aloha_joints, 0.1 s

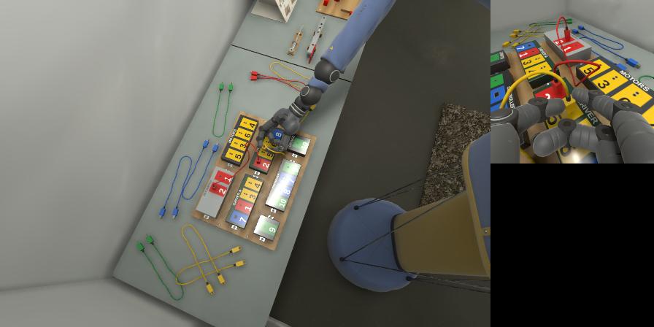R joints 55 69 -103 110 5 -9 162, 699 -301 926, 61 53 -58, 59 -80 -11, 0, tips 0 -21 165, 15 8 175, -15 -26 118. Torso joints 939. Base. Camera 703 134 2005, 6 -32 -95, -100 -4 -5
[0.958, 1.200, -1.790, 1.917, 0.092, -0.156, 2.826, 0.00, 0.000, -0.021, 0.165, 0.015, 0.008, 0.175, -0.015, -0.026, 0.118, 0.939, 0.000, 0.000, 0.000]

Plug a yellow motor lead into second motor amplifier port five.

[0.954, 1.198, -1.790, 1.915, 0.098, -0.157, 2.829, 0.00, 0.000, -0.019, 0.164, 0.015, 0.003, 0.172, -0.015, -0.025, 0.118, 0.939, 0.000, 0.000, 0.000]
